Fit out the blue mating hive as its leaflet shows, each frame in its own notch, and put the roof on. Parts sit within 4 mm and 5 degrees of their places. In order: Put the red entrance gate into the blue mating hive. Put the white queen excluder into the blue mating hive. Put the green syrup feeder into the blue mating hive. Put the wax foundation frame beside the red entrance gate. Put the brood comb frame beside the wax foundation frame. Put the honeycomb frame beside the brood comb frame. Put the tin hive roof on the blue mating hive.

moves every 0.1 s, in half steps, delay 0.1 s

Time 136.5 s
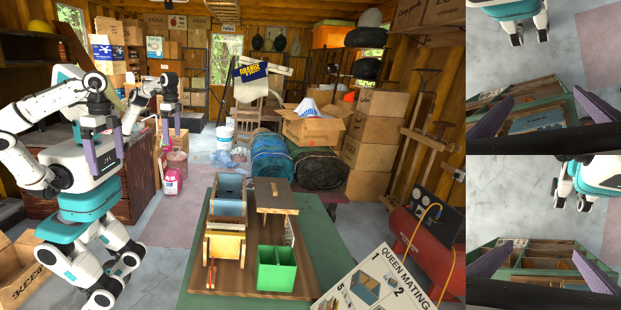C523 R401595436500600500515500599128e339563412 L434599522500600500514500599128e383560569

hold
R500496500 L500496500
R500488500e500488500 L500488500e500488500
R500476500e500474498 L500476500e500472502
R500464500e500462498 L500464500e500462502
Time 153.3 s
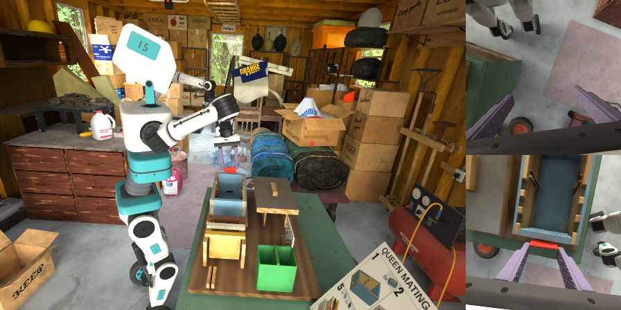C523 R504641535515598489401516502059e496549471 L468614624500600500456500590128e398539649

R500508496
R498510498
R498510498
R496508498
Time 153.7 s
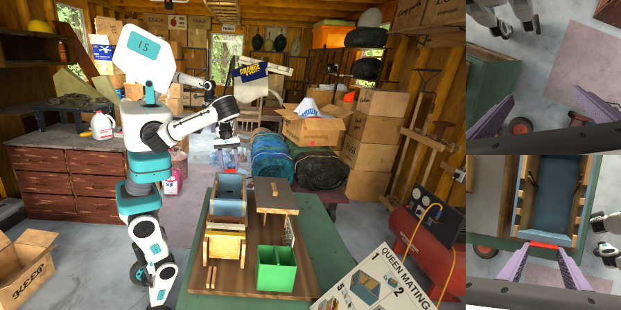C523 R503643534515598490401516502059e496550470 L468614624500600500456500590128e398539649

R494508498
R498510498500500506500
R504512498501502514500
R508516497503502518500
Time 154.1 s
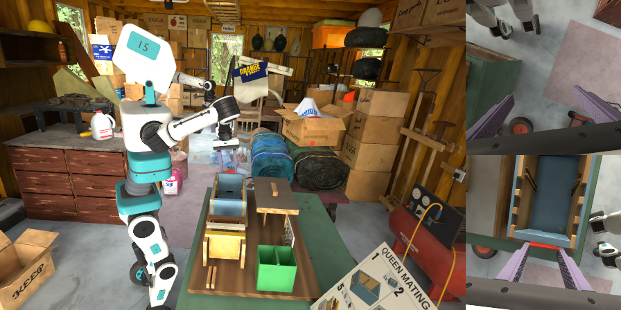C523 R503644534515598490401515502059e497550470 L468614624500600500456500590128e398539649

R510520499506500520500
R508524499505500514500
R504528500502500506500
R500528500
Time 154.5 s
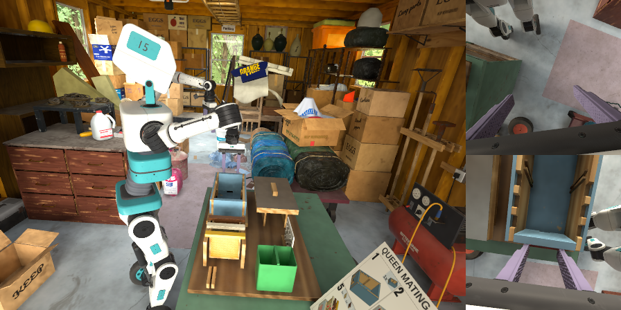C523 R504648533501600493400501503059e499556467 L468614624500600500456500590128e398539649

R502524500
R500518500
R500512502
hold
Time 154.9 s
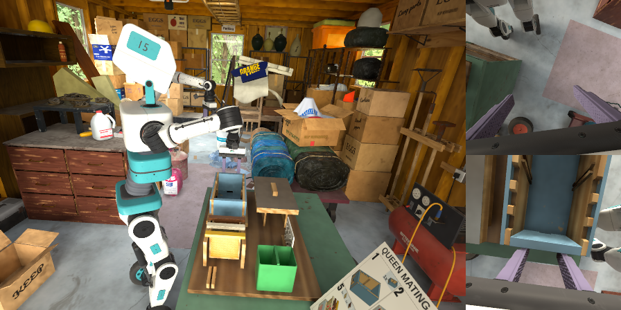C523 R505655533500600494400500503059e500558468 L468614624500600500456500590128e398539649

hold
R500500500502500500511
hold
R500502500500500500500
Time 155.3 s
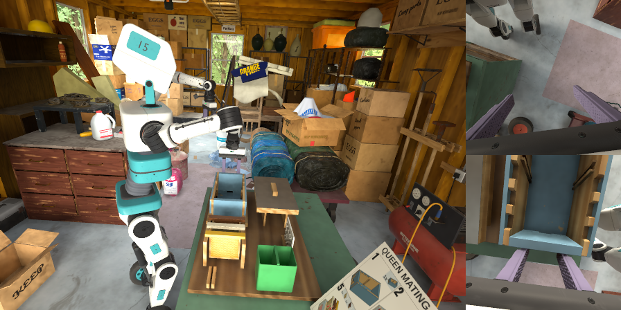C523 R505655533500600494400500503059e500558468 L468614624500600500456500590128e398539649

hold
R500498500
R500486502
R500470504
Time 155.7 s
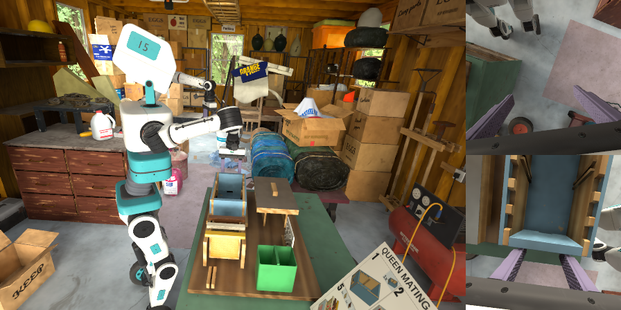C523 R505655533500600494400500503070e500558468 L468614624500600500456500590128e398539649

R500442506e491482491
R502420502e487476483
R512418479
R526428454502500500491
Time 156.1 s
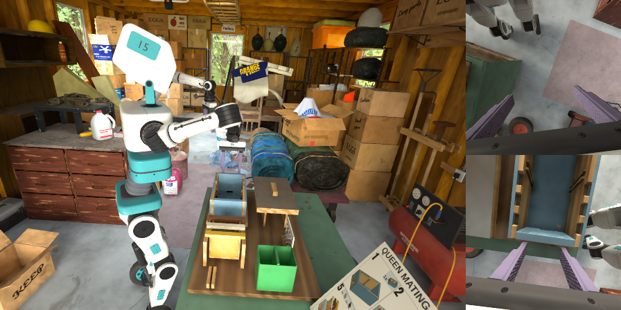C523 R505643534500600494400500503070e498554466 L468614624500600500456500590128e398539649

R538456429
R549484410500500502481
R553500404500500500500e472518424
R553506404500500500491e470520430
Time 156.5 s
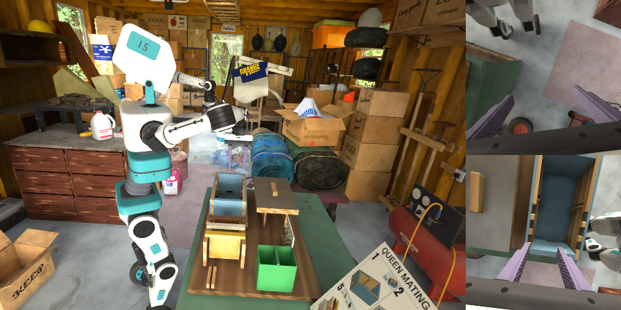C523 R513633519500600496400500503051e492554451 L468614624500600500456500590128e398539649

R553508406500500500500
R555508403500500500490
R553508404
R553508404500500498496
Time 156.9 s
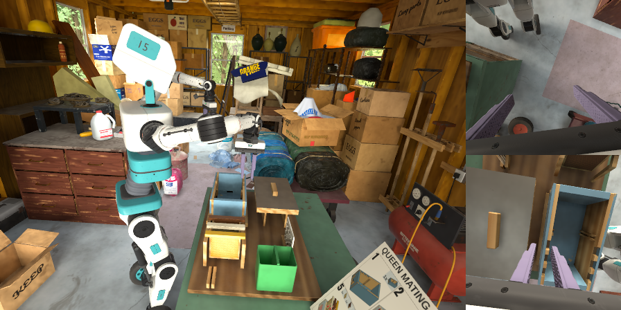C523 R524634498499600497400499503032e486561436 L468614624500600500456500590128e398539649

R555508403
R553508404
R553506404500500500500
R555506403e489524483
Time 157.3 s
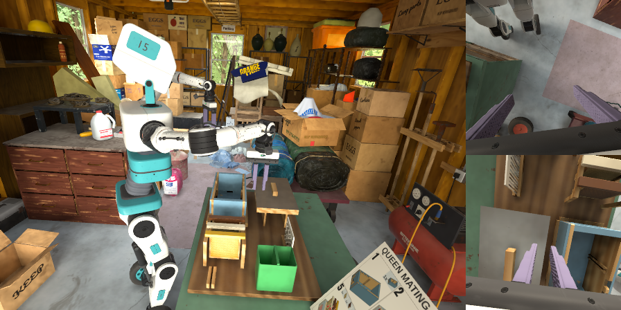C523 R536636477500600498400500503028e480567427 L468614624500600500456500590128e398539649

R555508403500500498500
R553508404500500498500
R553508404
R555510405500500498500
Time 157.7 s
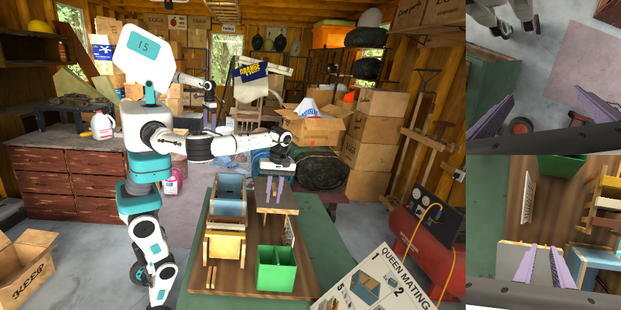C523 R547637455499600500400499503028e479571425 L468614624500600500456500590128e398539649

R551512414
R544516424
R532518447
R520518472
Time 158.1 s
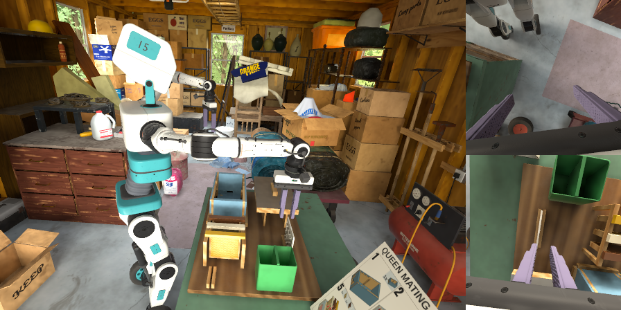C523 R556639437499600501400499503028e483571429 L468614624500600500456500590128e398539649

R511512489
hold
hold
hold
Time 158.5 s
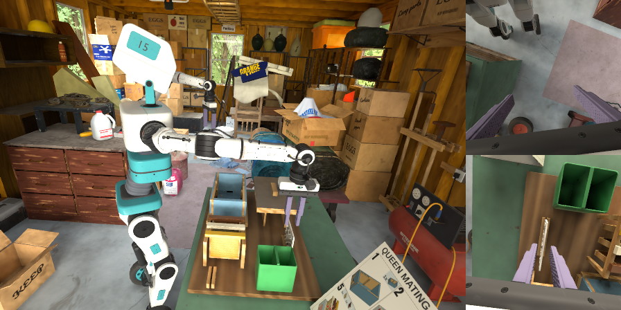C523 R560643432500600500400500503028e485571431 L468614624500600500456500590128e398539649

R500508500500502500500e500494502
R500516500e502494504
R500526502e502496504
R500534500
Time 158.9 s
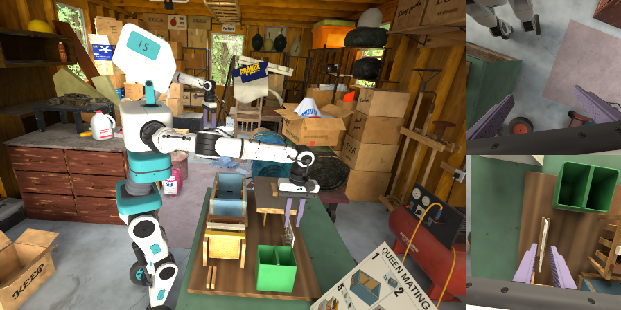C523 R560644432500600500400500504028e485571431 L468614624500600500456500590128e398539649

R500528500
R500520500
R500510500
hold
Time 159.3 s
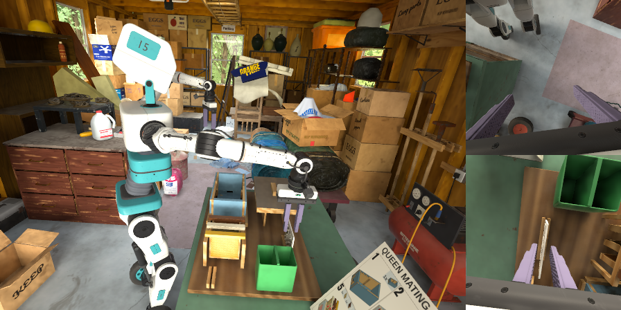C523 R560650432500600500400500503028e486571431 L468614624500600500456500590128e398539649

hold
R500500500500500500472
hold
hold
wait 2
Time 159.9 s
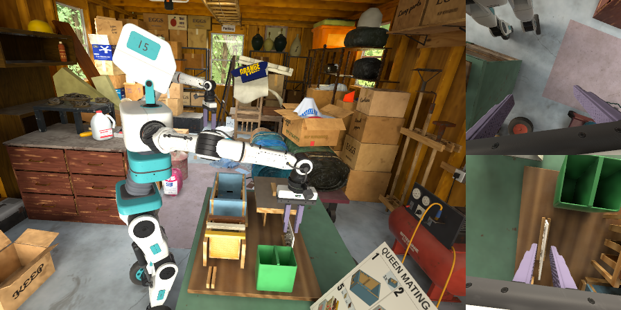C523 R560651432500600500400500504024e486572431 L468614624500600500456500590128e398539649

hold
R500498500
R500486500
R500472500500502500500
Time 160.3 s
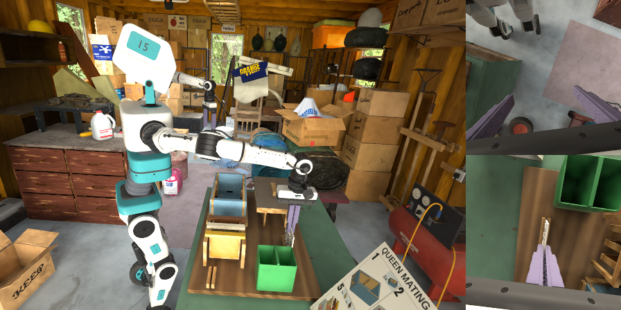C523 R560651432500600500400500504003e486572431 L468614624500600500456500590128e398539649

R500448500500506500500
R498428502500514500500
R491424511500524498500
R483430519500532498500
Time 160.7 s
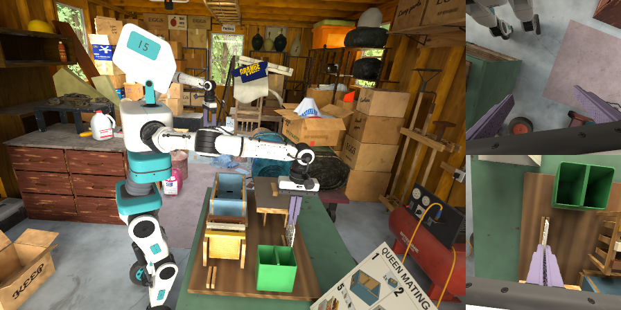C523 R560642432500600500400500507003e484568431 L468614624500600500456500590128e398539649

R470442528500536500500
R461452539502538500500
R456462548502538500500
R452470552502536500500
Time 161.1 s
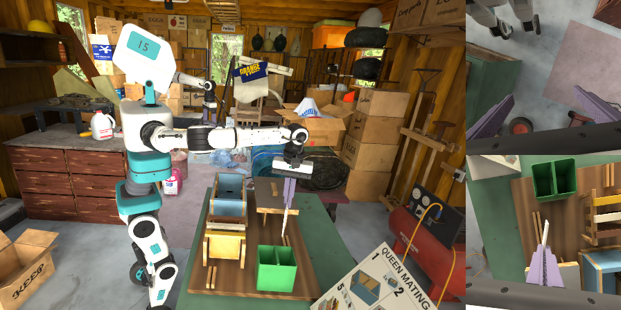C523 R555628437502600500405502532003e478565426 L468614624500600500456500590128e398539649

R450476552502536500500
R448480552502538502500
R446484554502538502500
R448484554502536500500
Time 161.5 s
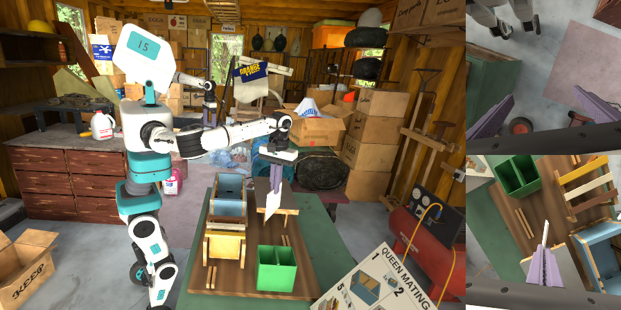C523 R543620449504600499420504560003e473567421 L468614624500600500456500590128e398539649

R448484554504536500500
R448484556504536502500
R448486556504538502500e496502496
R448484554502538500500e498502498
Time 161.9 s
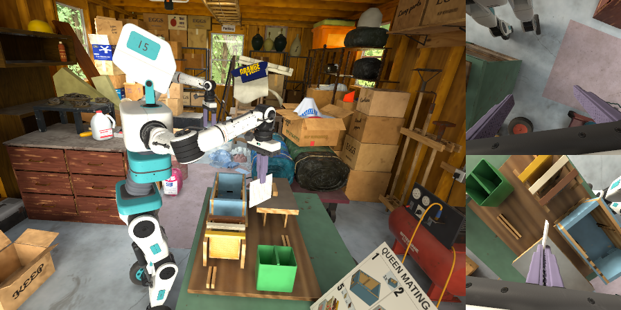C523 R532617462505600500440503580003e470568419 L468614624500600500456500590128e398539649

R446484554502536500500
R448482554504536500500
R448484556504538500500
R448486556504538500500
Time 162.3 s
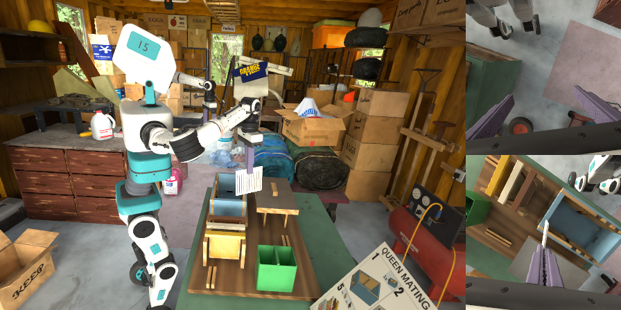C523 R521613474507600499465503594003e470567419 L468614624500600500456500590128e398539649

R448488556504536500500
R448492556506534500500
R448504554504530500500
R454516550504524500500
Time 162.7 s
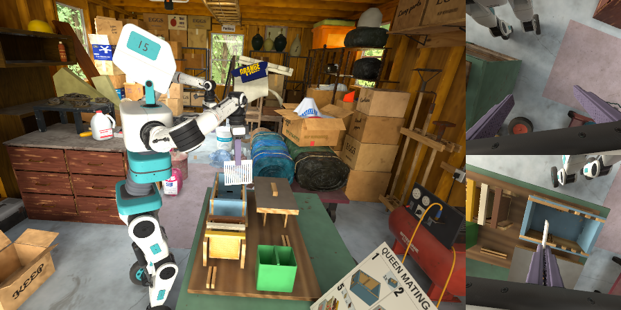C523 R509611486508600499493501600003e469560422 L468614624500600500456500590128e398539649

R470524532
R487526515
R496516506
hold
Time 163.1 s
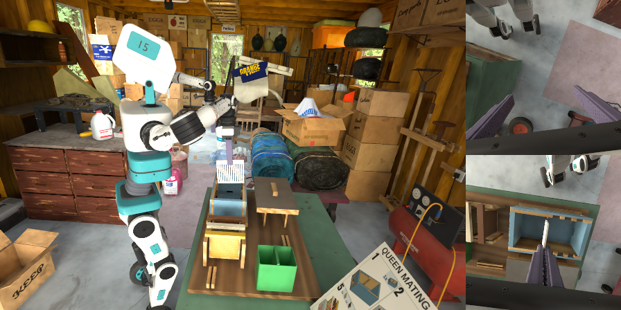C523 R503615493509600500503500600003e470556424 L468614624500600500456500590128e398539649

hold
R500500500
R500502500
R498508498
R498514498
